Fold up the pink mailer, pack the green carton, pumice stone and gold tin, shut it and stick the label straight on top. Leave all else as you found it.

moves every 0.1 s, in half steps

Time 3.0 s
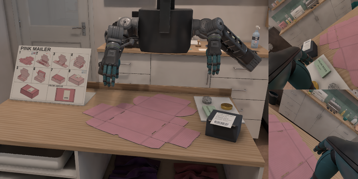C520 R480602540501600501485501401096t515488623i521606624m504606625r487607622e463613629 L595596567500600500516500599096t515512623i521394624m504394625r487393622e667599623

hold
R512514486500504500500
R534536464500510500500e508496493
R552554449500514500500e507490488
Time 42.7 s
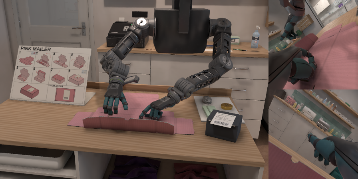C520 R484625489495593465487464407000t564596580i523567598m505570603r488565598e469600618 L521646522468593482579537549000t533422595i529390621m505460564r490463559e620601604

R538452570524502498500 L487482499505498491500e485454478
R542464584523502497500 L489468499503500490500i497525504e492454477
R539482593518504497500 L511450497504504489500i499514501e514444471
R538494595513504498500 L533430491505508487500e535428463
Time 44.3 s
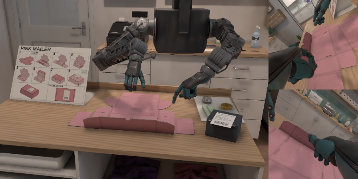C520 R503615538498599489477489403000t564596580i523568598m505570603r488565598e455601634 L559617511497600499598504521000t533422595i529390621m505460564r490463559e628570592

hold
hold
hold
R499500497
R500498496
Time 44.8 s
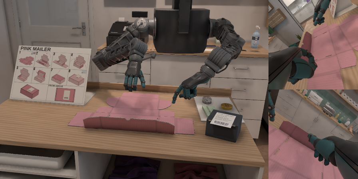C520 R503615538498599489477489403000t564596580i523568598m505570603r488565598e455601634 L559617511497600499598503521000t533422595i529390621m505460564r490463559e628570592

hold
hold
R498500499 L500502500
hold
hold
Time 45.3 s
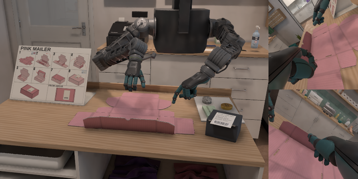C520 R503615538498599490477489403000t564596580i523568598m505570603r488565598e455601633 L559617511497600499598503521000t533422595i529390621m505460564r490463559e628570592

Rt505494504i499501506m500499500
Rt513471519i498510520m500491495r500495497
Rt501440536i495526526m500482487r501487490
Rt468417539i494533516m501478477r502479478
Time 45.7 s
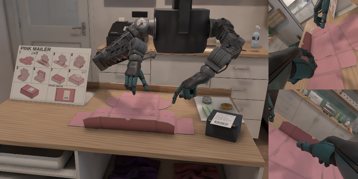C520 R503615537498599489477489403005t572552609i519588624m505555593r489555591e455601634 L559617511497600499598503521000t533422595i529390621m505460564r490463559e628570592

Rt446424524i495521505r500482474
Rm501493489r501490481
Rt477476497i499504499m501498494r502497491
Rt488491497i500503499m500498495r501499496
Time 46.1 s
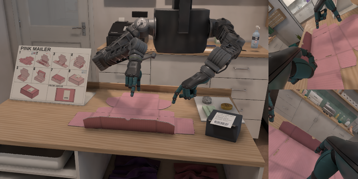C520 R503615537498599489477489403068t522492624i515603625m506545578r489541568e455601634 L559617511497600499598503521000t533422595i529390621m505460564r490463559e628570592

Rm500499497
hold
hold
R503500499 L503500499
R505500499 L505500499 B500500498
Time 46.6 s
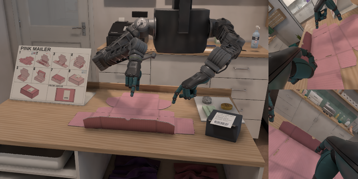C520 R503615537498599489477489403072t516488623i515606624m506544575r490540566e455601633 L559617511497600499598503521000t533422595i529390621m505460564r490463559e628570592

R507500495500498500500 L508500498 B500500496
R510500494 L513500498500498500500 B500500495
R513500494500498500500 L514500499 B500500494
R516500493500496500500 L519500499500496500500 B500500492
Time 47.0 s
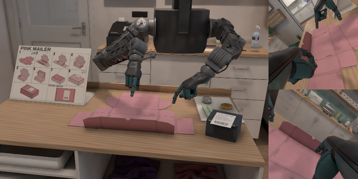C520 R503615537498599489477489403072t515488623i515606624m506544575r490540566e456602633 L559617511497600499598503521000t533422595i529390621m505460564r490463559e629571591

R518500492e507496488 L522500498500496500500 B500500491
R519500490500496500500 L524502498500496500500 B500500490
R523500488500496500500 L527502497500496500500 B500500488
R526502487500494500500 L532500497500494500500 B500500487
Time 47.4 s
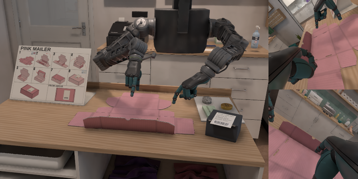C520 R503615537498599490477489403072t515488623i515606624m506544575r490540566e457602634 L559618511497600499598503521000t533422595i529390621m505460564r490463559e632572589

R529502486500494500500 L536500497500494500500 B500500486
R531500486500494500500 L538500498500494500500 B500501485
R533498482500494500500 L539500497500494500500e541500500 B500501483
R535500483500492500500 L541500496500492500500e544498500 B500500482
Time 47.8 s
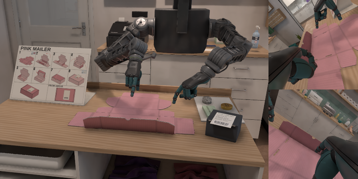C520 R503615537498599490477489403072t515488623i515606624m506544575r490540566e459602635 L559617511497600499598503521000t533422595i529390621m505460564r490463559e637573586

R538500482500492500500 L544500495500492500500 B500500481
R538500482500492500500 L545500498500492500500 B500500480
R541500480500492500500 L549500498500492500500 B500500479
R544500479500492500500 L552500497500492500500 B500500479
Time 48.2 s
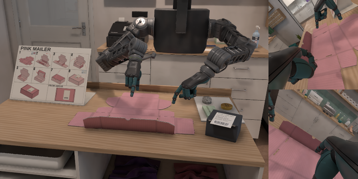C520 R503615538498599490478490403072t515488623i515606624m506544575r490540566e461603636 L559617511497600498598503521000t533422595i529390621m505460564r490463559e641574583

R545500477500492500500 L552500497500492500500 B500500478
R547502478500490500500 L555500497500490500500 B500500477
R548500477500490500500 L558500496500490500500 B500500476
R548500477500490500500 L558500496500490500500 B500501475
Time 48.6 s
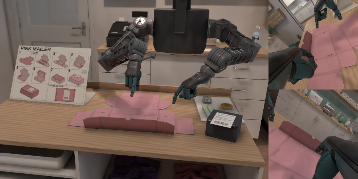C520 R503615537497599490478490403072t515488623i515606624m506544575r490540566e463603638 L559617511497600498598503521000t533422595i529390621m505460564r490463559e645575580

R551500476500490500500 L558500496502490501500e551498508 B500501475
R551500476498490499500 L560500495500490500500 B500501475
R551500476500490500500 L562500496500490500500 B500500474
R551500476500490500500 L562502496501490498500 B500500473
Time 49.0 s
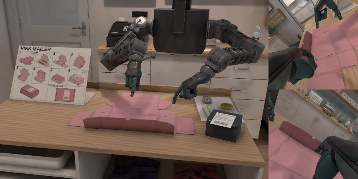C520 R503615537498599490478489403072t515488623i515606624m506544575r490540566e466603640 L559617511497600498598503521000t533422595i529390621m505460564r490463559e648575577

R552500474500490500500e526492471 L562500496500490500500 B500500473
R553502472500490500500e525492473 L562498496500490500500 B500500474
R554500473500490500500 L565500495500490500500 B500500474
R555500476500488500500 L562500496502490501500 B500500473
